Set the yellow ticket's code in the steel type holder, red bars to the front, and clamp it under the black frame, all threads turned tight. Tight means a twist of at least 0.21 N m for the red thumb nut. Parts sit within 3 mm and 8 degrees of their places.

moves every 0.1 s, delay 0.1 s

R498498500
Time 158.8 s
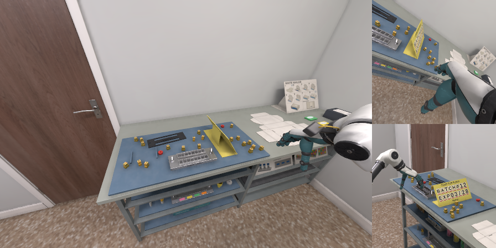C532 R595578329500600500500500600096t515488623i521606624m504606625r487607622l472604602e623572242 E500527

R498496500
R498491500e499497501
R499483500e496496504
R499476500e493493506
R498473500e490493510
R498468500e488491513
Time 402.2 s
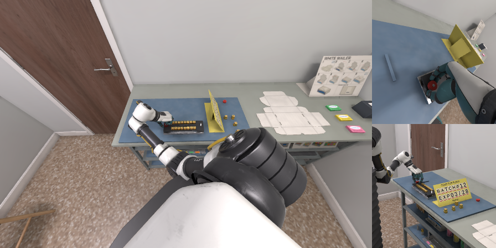C553 R468651368500600500579500562028t515525625i524568625m506568625r490540563l478540556e495617289 E454553

Rr500500502l501500502
hold
R501498498l500500502
hold
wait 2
R500498499500492500500l501499501
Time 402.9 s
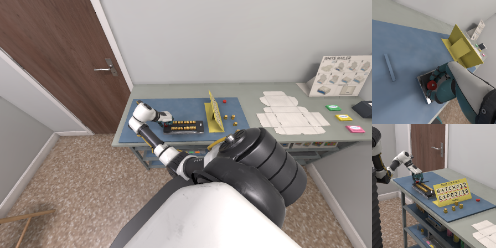C553 R468651368500600500579500562028t515525625i524568625m506568625r490540566l478540559e496618289 E454553

R500498499500482500500
R500499498500465500500
R500499498500450500500
R501499498501441500500
R501498499501438501500
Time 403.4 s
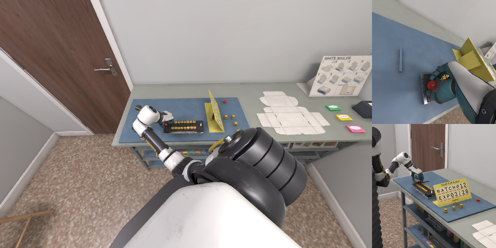C553 R468651368500600499548501588028t515525625i524568625m506568625r490540566l479539560e503622284 E454553

R501498499501438501500
R500498499500438501500
R499498499500439500500
R499498499500440500500
R499498498500440501500
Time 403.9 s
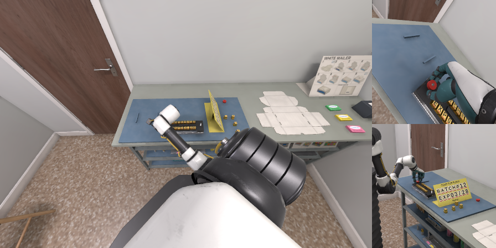C553 R468651368501600499451501587028t515525625i524568625m506568625r490540566l479539560e527625287 E454553

R500498498500441501500
R500498499499440501500
R500498500499440501500
R500498500499438500500
R500498500499439500500t500505500i500496500m500497500
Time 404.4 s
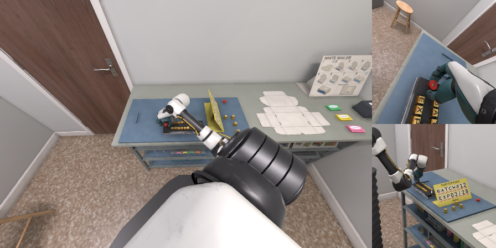C553 R468651368501600500400501507028t515525625i524568625m506568625r490540566l479539560e540615308 E454553

R499497499499449501500t500507500i500495500m500495500
R499497498499465501500i500495500m500499500
R500497498500481500500t500503499i500499500m500499500
Rt500509497i499497499m500497499r500500499l500500499
R500498499500504500500t500514496i499495498m500494498r500500497l500500497
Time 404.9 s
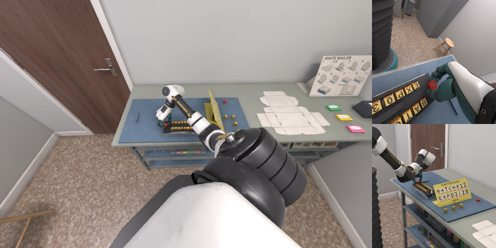C553 R468651368500600500419500441023t516528625i524565626m506567626r490540566l479539560e527609318 E454553

R500498499500515500500t500512496m500496498l501500497
R500498499500531500500t499511497r500500497
R499498499500547500500t500510497i499496499r500500497l501501497
R499498499500557500500
R499498499500560500500r500500497
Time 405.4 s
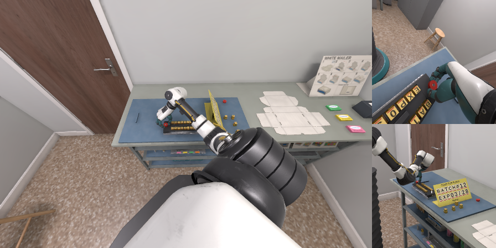C553 R468651368501600500408501461021t515530624i524564625m506566625r490540563l479539557e536612314 E454553

R499498499500559500500r500500497l500500498
R499498499500558500500t500511497i499494498m500494498l500500498
R499499500501558500500t501512497m499493498r500501497l500500498
R500498500501558499500t501513496l500501498
R500498500500558499500t501514496
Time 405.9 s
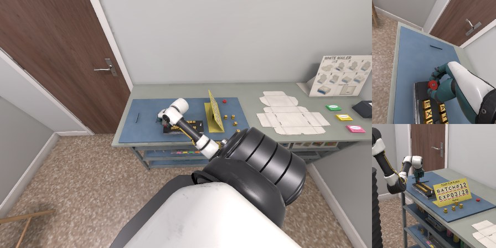C553 R468651367500600499421500561021t515530624i524564625m506566625r491540558l479540553e537622295 E454553

R501499501500559499500i499494499r499501499
R501498501500560499500t500511497i499494499m500494498l500501499
R501498500501560498500t500509497i499496499m500495498r499502499
R501499500500561498500
R502499500500560498500
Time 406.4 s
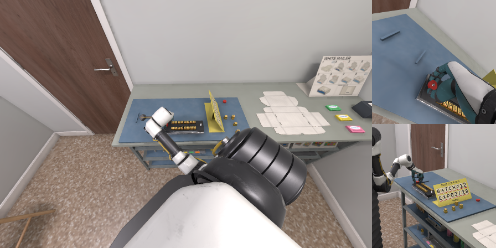C553 R468651368499600499506501600021t516530624i524565625m506566625r490542556l478541551e513625282 E454553

R502498499500552499500m500496499
R502497499501537499500t499510498
R502498498501521499500t500505499i500498500m500498500
R502498498500509500500t501500500i500501500m500500499
Rt500498500i500503500m500502500
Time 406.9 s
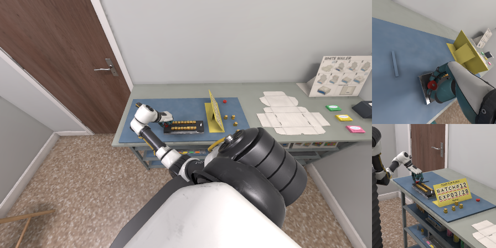C553 R468651368500600500571500570022t516528624i524564625m506566625r490543556l478542551e498619287 E454553

R501498499
R500498499500500500500i500501500m500501500
hold
hold
hold
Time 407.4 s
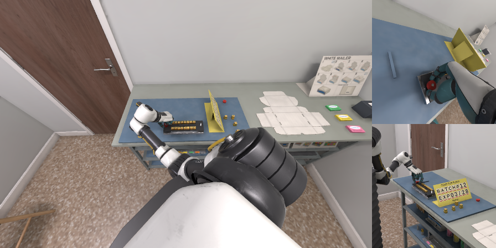C553 R468651368500600500573500568026t516526624i524567625m506567625r490543556l478542551e497619288 E454553

R500498499500498500500t500501499
R500498499500492500500
R500499499500482500500
R500499499500466500500
R501499498500451500500t500501500
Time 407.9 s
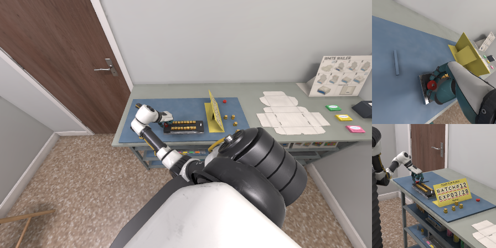C553 R468651368500600499562501579026t516526624i524567625m506567625r490543556l478542551e499620286 E454553

R501498498501443501500
R501498498501440501500
R500498499501440501500
R499498499500440500500
R499498499500441500500
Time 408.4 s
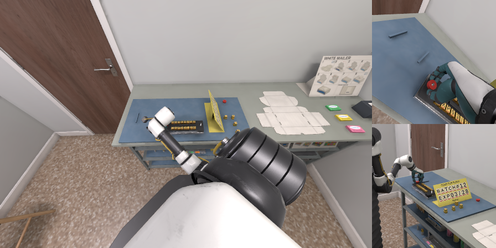C553 R468651368500600499483501599025t516527624i524567625m506567625r490543556l478542551e518625283 E454553

R499498499500442501500
R499498499500442501500
R500498499499442501500
R500498499499441501500
R500498499499441501500
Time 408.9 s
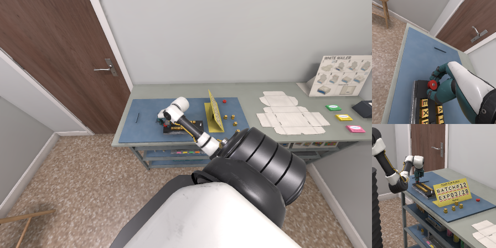C553 R468651368501600500406501533025t516527624i524567625m506567625r490543556l478542551e540619300 E454553

R499498499499440500500
R499497500499441500500t499501501i500497500m500501501r500498507l500498506
R499497499499451501500t499503501i500495500r500497510l501497509
R499497499499465501500
R500498498500481500500t499499500i500495500
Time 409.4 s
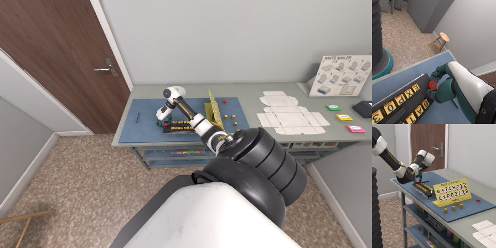C553 R468651368500600500415500447024t516527625i524565626m506569626r490540564l479539557e531610317 E454553

R500498498500493500500t500505498i499498499m500497499
R500498499500505500500t500512496i499496498m500495498r500501498l500501498
R501498500500515500500t501518495i499495498m500493498r500500497l501500497
R500498499500531500500t501515496i499494498l501500497
R500498498501547500500t501512497r500500497l501501497
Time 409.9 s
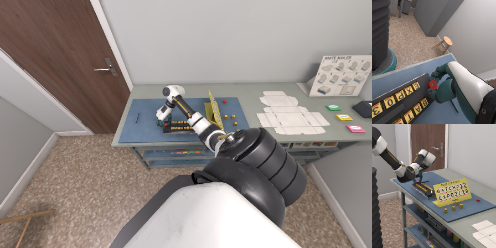C553 R468651368500600500415500448020t515530624i524564625m506566625r490540564l479539557e528609318 E454553

R499498498500557500500t501508498i499495499m500497499r500500497l501500497
R499498498500559500500l500500498
R499498499500559500500t501510497i499494498m500496498r500501497l500500498
R499499499500559500500t502512497i498493498m500495498r500501497l500501498
R499499499500558500500t502513497i498492498m500494498
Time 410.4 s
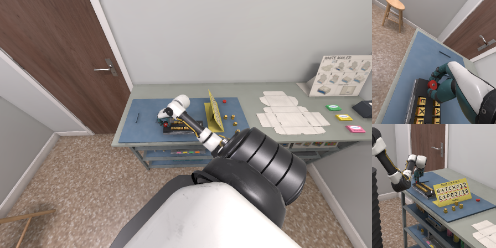C553 R468651368500600499407501536021t515530624i524564625m506566625r490540559l479539554e541617304 E454553

R499498500500558499500r500501498l500501498
R500499500500559499500
R500499500500560499500t502513496l500501499
R500499500500560498500r500501499
R500499500500560498500t501509497i499495498m500497499l500501499
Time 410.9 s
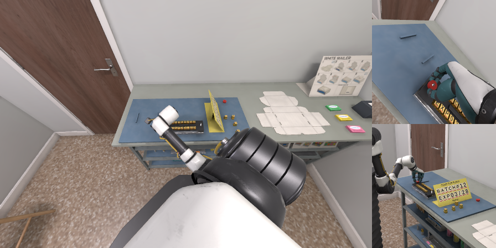C553 R468651368499600499467501594020t515530624i524564626m506566625r490541557l478541551e523625284 E454553

R500499500500560498500t501509498r500501499
R501499499500560499500
R501498499501552499500
R501498499501537499500
R501498499500522499500t501505499i500498500m500499500
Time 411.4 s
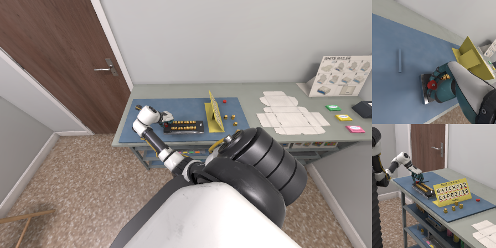C553 R468651368499600500564501577021t515529624i524564625m506566625r490542556l478542551e501621285 E454553

Rt500500499i500501500m500501500
Rt500498500i500503500m500503500
Rt500498500
Rm500501500
Rm500499500
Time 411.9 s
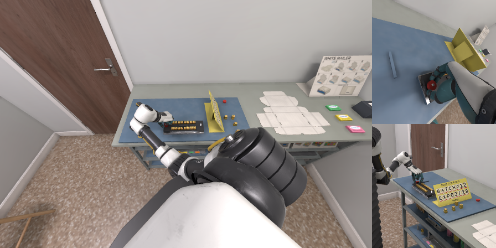C553 R468651368500600500573500568027t516526625i524567625m506568625r490542556l478542550e497619288 E454553

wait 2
R499498499500493500500
R500498499500482500500
R500499498500463501500
R500499498500447501500t500499500r500498502l500500502
R500498498501437501500
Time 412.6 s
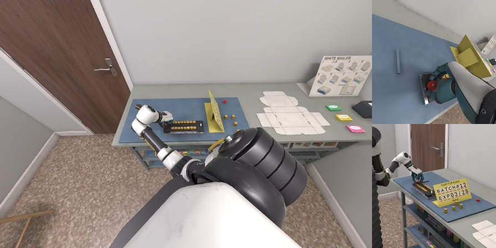C553 R468651368500600499562501578026t516526625i524567625m506567625r490542556l478542550e501621285 E454553

R501497498501435500500i500501500m500501500r500498503l500499503
R500497498501437500500
R499497499501439501500t499500500r500500502
R499498499500440501500r500500502l500500502
R500498499500440501500
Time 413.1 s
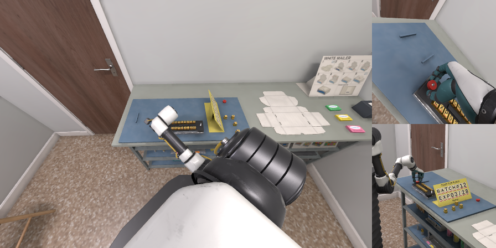C553 R468651368501600499467501594028t516525625i524568625m506568625r490540559l478541554e524625286 E454553

R500498498500440501500m500500501r500500502l501498503
R500498498500440501500r500500502l501498503
R499497499499441501500r500500502l501499503
R499497500499440500500r500500502
R499497500499444500500t500506500i500496501m500499500r500500503l500500502
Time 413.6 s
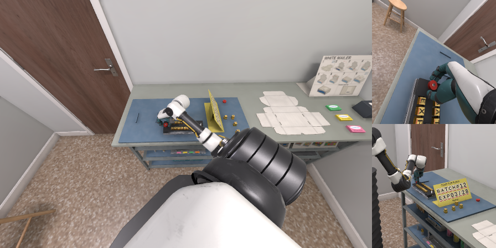C553 R468651367501600500401501515028t515525625i524568625m506569626r490540563l479539558e541616306 E454553

R499497499499457501500
R500497498499473501500t500506500i500495500
R500497498500487501500t500500499i500493499
Rt500505499i499496499m500498499
Rt501517495i498492497m500492497r500500499l501500499
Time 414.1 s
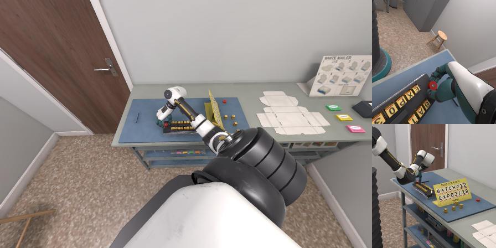C553 R468651367500600500411500454023t516528625i524564626m506568626r490540565l478539560e532611316 E454553

R500498500500503500500t502526491i498489496m499489495r500500497l501500497
R499498500500510500500t501522493i499491497m499492497
R499498500500523499500t501523492i498489497m499491497r500500497l501500497
R499498499500540499500t501525491i498488496m500489496r500500497l501500497
R499498500500553500500t502529488i497486495m500487495
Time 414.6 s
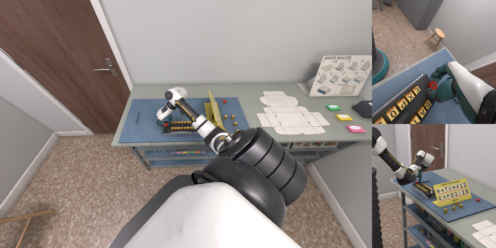C553 R468651367500600500406500465019t516530624i524562625m506565625r490540562l479539557e535612315 E454553

R499498500500559500500t502531487i497485494m500486494r500500497l500500498
R499498500501560500500r500500497l500500498
R499498501501560500500
R499498501501559500500r499501498l500501498
R500498501500559499500
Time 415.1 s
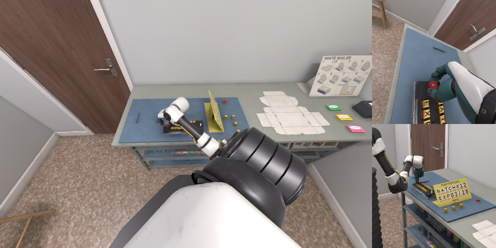C553 R467651367500600499416500554018t516531624i524562625m506566625r491540558l479539553e538621297 E454553

R500498501500560499500
R501498501500562498500
R502498501500563498500r500502499l500501499
R502498501500563498500
R503498501501563498500
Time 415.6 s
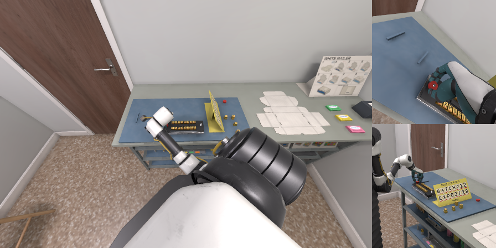C553 R467651368499600498499502600018t512531624i524561625m507567625r490541557l479540552e514625282 E454553

R505498500501552498500t509530488i498487496m498483494r500501499l500501500
R505498499500537498500t513530488i498488496m498482493
R505498499500520499500
Rt517530488
hold
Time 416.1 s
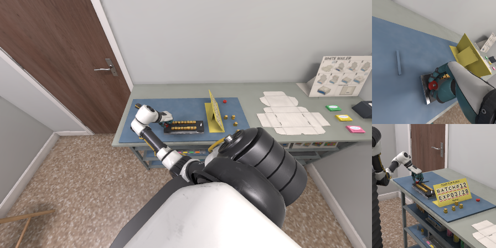C553 R467651368499600500566500575016t506532623i525559625m506567625r490543556l478542551e499620286 E454553

Rt519530487i496488495
hold
Rt512519494i497493497m499489496
Rt501504500i500498500m500498500
Rt499499500i500501500m500502500
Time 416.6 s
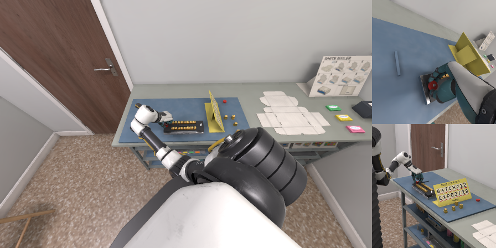C553 R467651368499600501567500575017t507531623i525560625m506567625r490543556l478542551e499620286 E454553

Rt499497500i500503500m500504500
Rt502492500i501510500m500508500r500499502l500499501
Rt506492500i499510500m500506500r500497503l500500503
Rt507495500i498508500m500501500r500498506l501498505
Rt506499500i498503500m500497500r500499504l500499503
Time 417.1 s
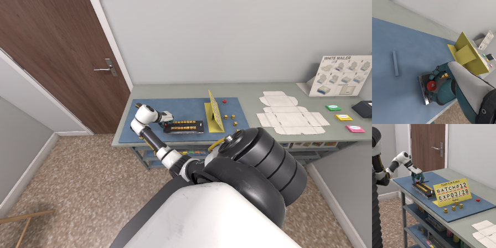C553 R468651368500600500567500574035t510522624i526570625m506574625r490541558l478541553e498620286 E454553

Ri499500500r500500503l501498505
Rr500500502
Rt501501501r500500502
Rr500500502l500500502
Rr500500502
Rt501497500i499503500m500504500r500500502
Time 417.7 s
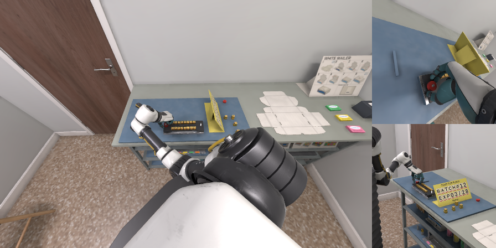C553 R468651368500600500567500574033t514523625i524571625m506571625r490540564l478539559e498619287 E454553

R500494499r500500502
R500489499i500503500m500503500
R500481499
R500474498
R499474498
R499479499
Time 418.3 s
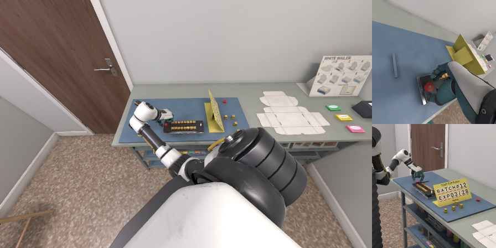C553 R468645368500600500567500574040t515520625i524575625m506574625r490540566l478539560e497619287 E454553

R500488499
hold
hold
hold
B499499500
B495496503
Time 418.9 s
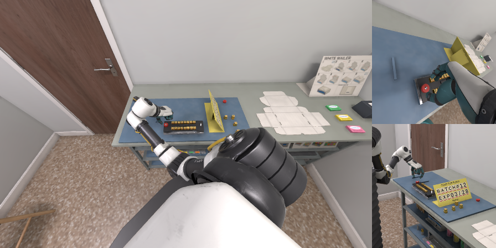C553 R468640368500600500567500574040t515520625i524575625m506574625r490540566l478539560e496618288 E454553

B488490507
B480483511
B474477515
B469473517
B466470519
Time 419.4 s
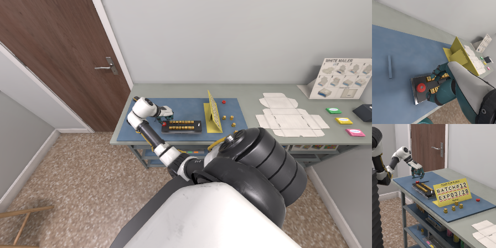C553 R469640368500600500567500574040t515520625i524575625m506574625r490540566l478539560e499618288 E454553

B464469520
B465469521
B466470520
B469473518
B474477515
